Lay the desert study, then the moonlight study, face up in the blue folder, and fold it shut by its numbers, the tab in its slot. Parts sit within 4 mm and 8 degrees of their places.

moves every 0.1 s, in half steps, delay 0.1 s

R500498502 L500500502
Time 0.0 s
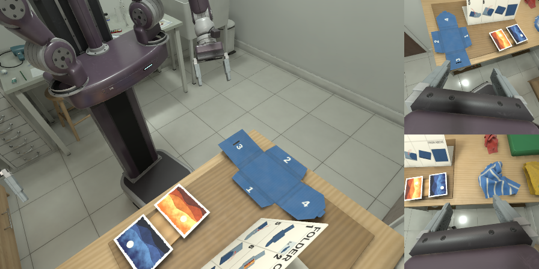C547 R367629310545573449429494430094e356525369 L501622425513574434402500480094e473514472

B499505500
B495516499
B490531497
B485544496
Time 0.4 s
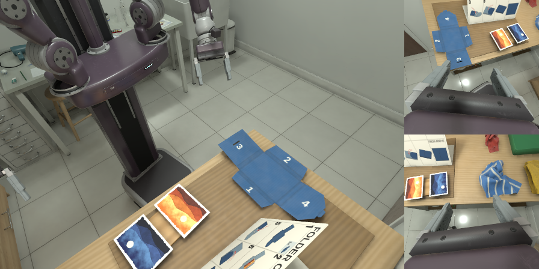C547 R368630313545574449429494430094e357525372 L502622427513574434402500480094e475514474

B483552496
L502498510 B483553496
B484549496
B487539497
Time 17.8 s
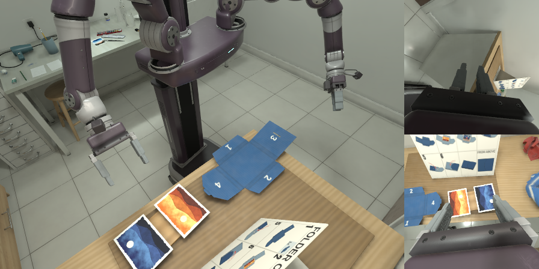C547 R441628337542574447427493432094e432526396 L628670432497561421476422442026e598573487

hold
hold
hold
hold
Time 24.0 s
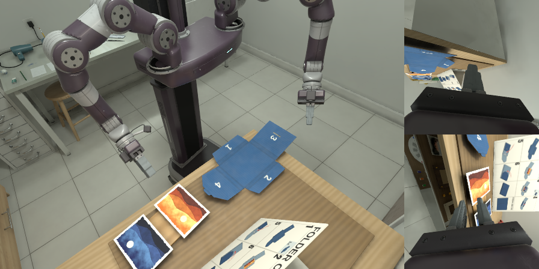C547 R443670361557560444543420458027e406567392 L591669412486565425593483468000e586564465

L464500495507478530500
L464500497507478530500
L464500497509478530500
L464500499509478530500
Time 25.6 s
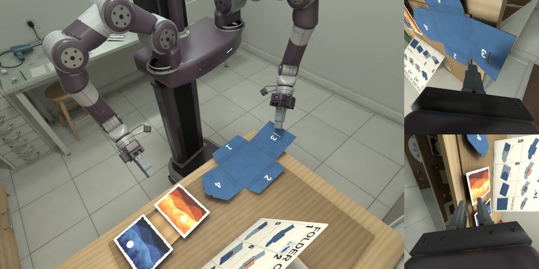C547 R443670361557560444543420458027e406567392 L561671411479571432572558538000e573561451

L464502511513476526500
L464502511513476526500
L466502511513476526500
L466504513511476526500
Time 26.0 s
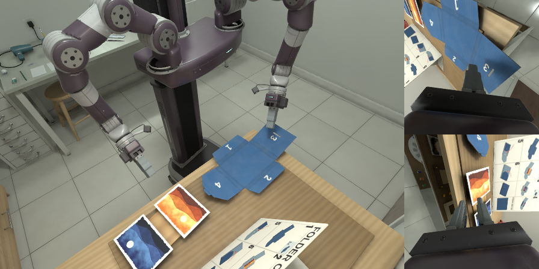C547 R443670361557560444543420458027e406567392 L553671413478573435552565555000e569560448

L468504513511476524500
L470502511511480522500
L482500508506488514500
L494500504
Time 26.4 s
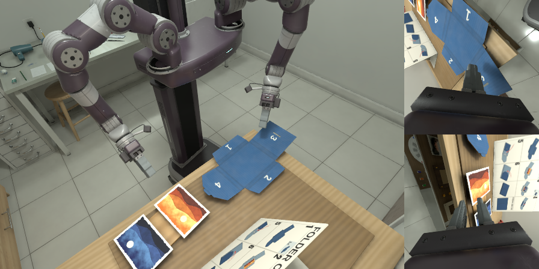C547 R443670361557560444543420458027e406567392 L546672415476574438530567568000e566561445

hold
hold
R512512490498500498500 L500498502
R525528477494502494500
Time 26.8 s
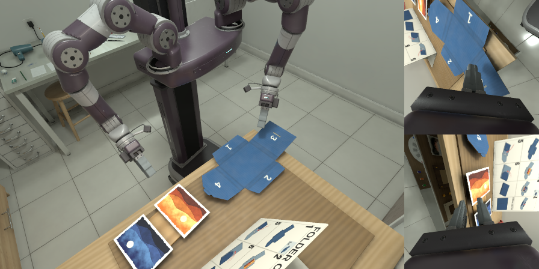C547 R443670361557560444543420458027e406567392 L546672415475574438527567569000e565561445

R533538471492502492500
R535540469492502494500
R535536469494502494500
R533532471494502494500
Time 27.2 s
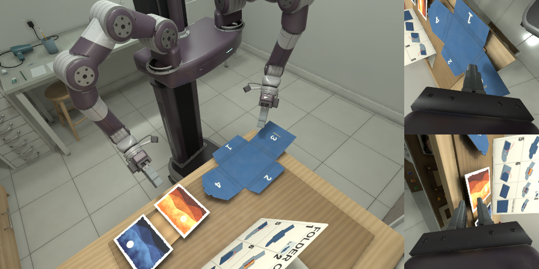C547 R450679355559555441539416462027e410577386 L545672415475574438528567569000e565561445

R529524475
R525516477
R523512477498500500500
R524508479498500498500
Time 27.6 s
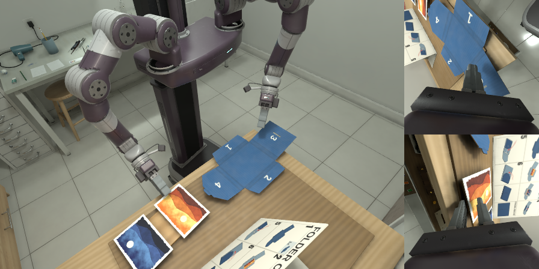C547 R456684349560552439536415463027e416585381 L546672415475574438528567569000e565561445

R516490486492500494500
R508474496488500488500
R500466500484500482500
R500468502480500480500
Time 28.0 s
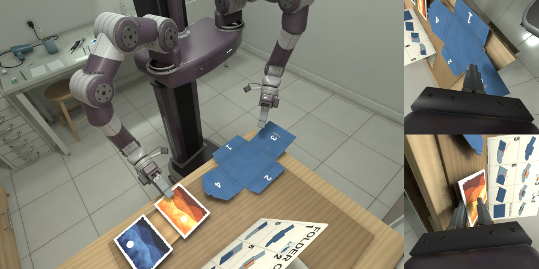C547 R459682346563545437531411468027e419587379 L546672415475574438528567569000e565561445

R500474502480500482500
R502480502484500484500
R502486502
R500494502496500496500
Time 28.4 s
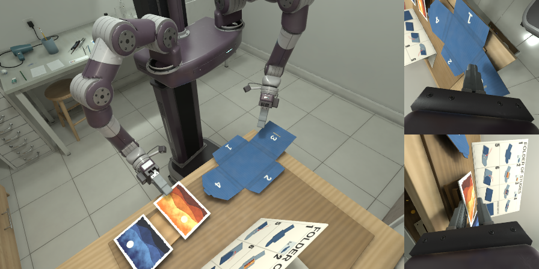C547 R459677346567529432520404480027e416591382 L546672415475574438528567569000e565561445

hold
R500498502500500500473
hold
hold
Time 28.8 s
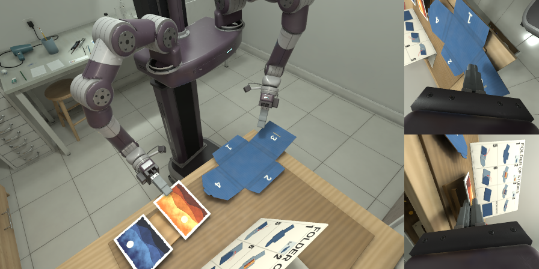C547 R459676346568528432520404480001e416592382 L546672415475574438528567569000e565561445

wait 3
R500470504
R504444504500498500500
R518432510500488500500
R536438517500476502500
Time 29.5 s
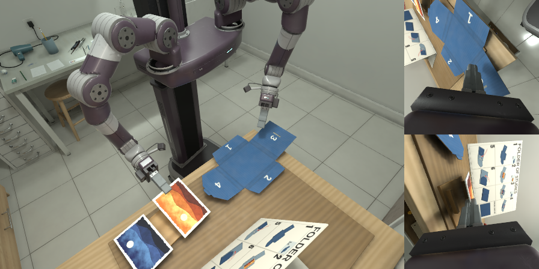C547 R459671346568528432520404480001e416586382 L546672415475574438528567569000e565561445

R549456523500468504500
R557478525502462504500
R559490527502460504500
R557494529502460506500
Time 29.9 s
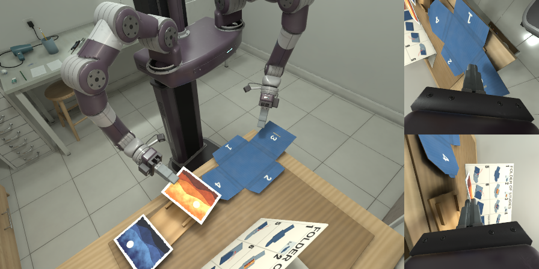C547 R468662350579531448526405484001e420576378 L546672415475574438528567569000e565561445

R557494529502462506500
R555494529502462504500
R555494531500462504500
R555494531500460506500
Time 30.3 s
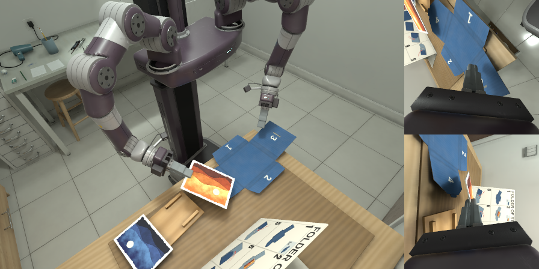C547 R480662355589535472534406491001e428572373 L546672415475574438528567569000e565561445

R553494529500460506500
R553494529500462506500
R551494529500462504500
R551494529500462504500
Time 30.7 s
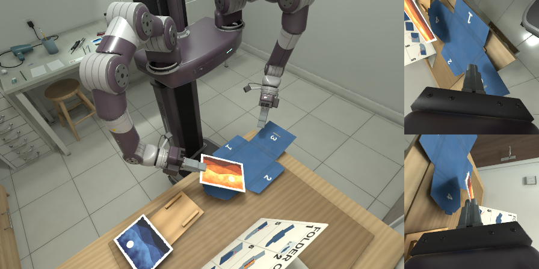C547 R492661361592539498539408501001e439570368 L546672415475574438528567569000e565561445

R551494527500462506500
R551494529498462506500
R549494529498462504500
R549494529498462504500
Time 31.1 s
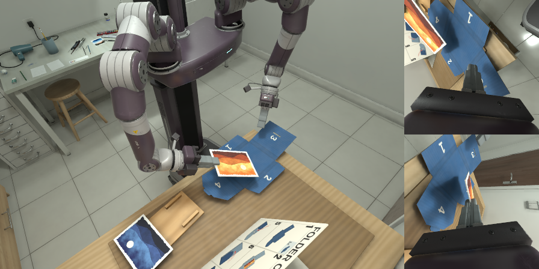C547 R502660367587543524541410512001e452567365 L546672415475574438528567569000e565561445

R549494527498462506500
R549496527498462506500
R547506527498462504500
R541518525498466504500
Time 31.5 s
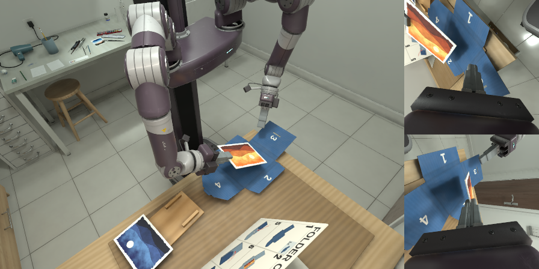C547 R513660372575547546540412525001e466566364 L546672415475574438528567569000e565561445

R526534517498478502500
R510542508
R500530504
R498510502
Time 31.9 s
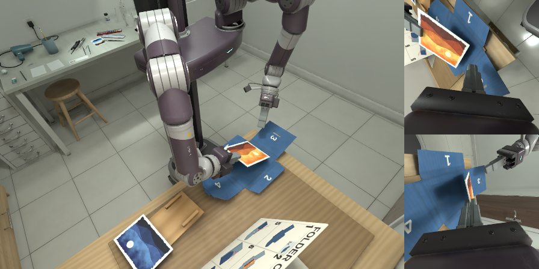C547 R519666375565548558536413532001e475573364 L546672415475574438528567569000e565561445

hold
hold
R504508506
R506520508500504500500
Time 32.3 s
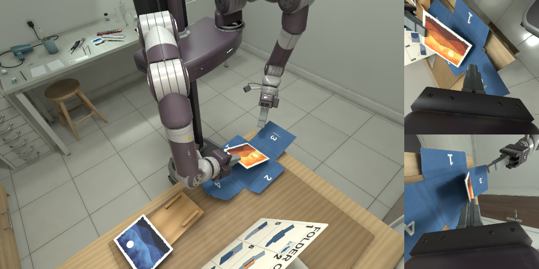C547 R518668375566548558536413532001e474575364 L546672415475574438528567569000e565561445

R506524508
R504520506498502500540
R502512506498500500540
R500502504500500500540
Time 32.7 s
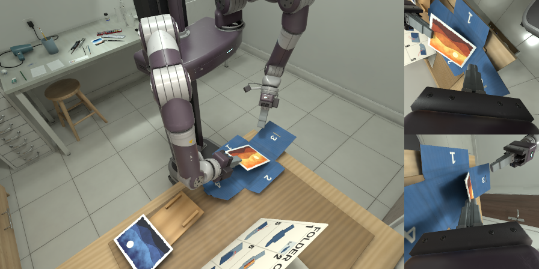C547 R520673376567549556537413532001e475579364 L546672415475574438528567569000e565561445

R500498502500500500518
hold
hold
R498502502
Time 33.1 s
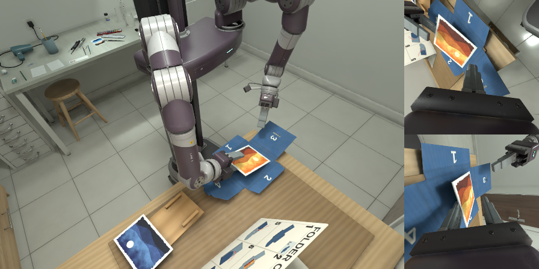C547 R520673376567549556537413532048e475579364 L546672415475574438528567569000e565561445

R496518500
R496536500
R498542500
R500536504
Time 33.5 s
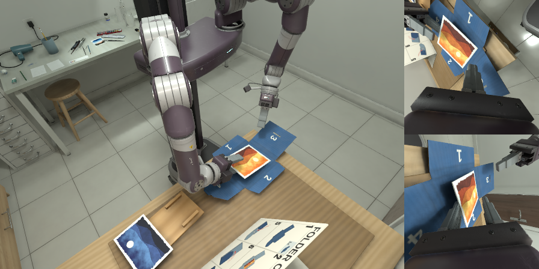C547 R519678376567548557537413532048e475584364 L546672415475574438528567569000e565561445

R502520504
R500506502
R494498498
R490498494
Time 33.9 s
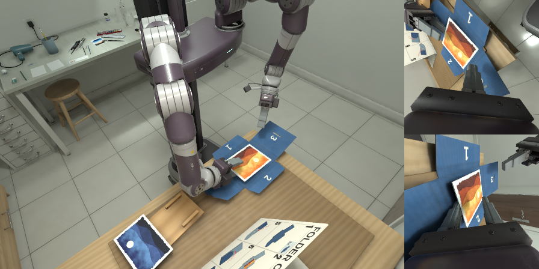C547 R519682376567549556537413532048e475589364 L546672415475574438528567569000e565561445

R488498490
R488498490
R488498492
R486496492
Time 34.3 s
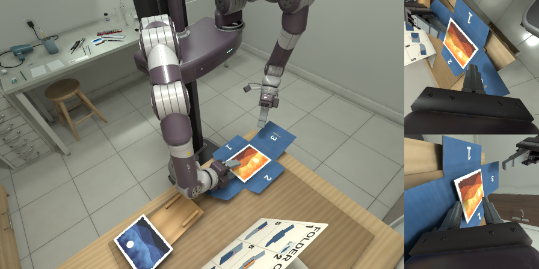C547 R517682373567549556537413532048e473589364 L546672415475574438528567569000e565561445

R482480488
R476460483500500500478
R470438481500504500500
R464428481500510502500
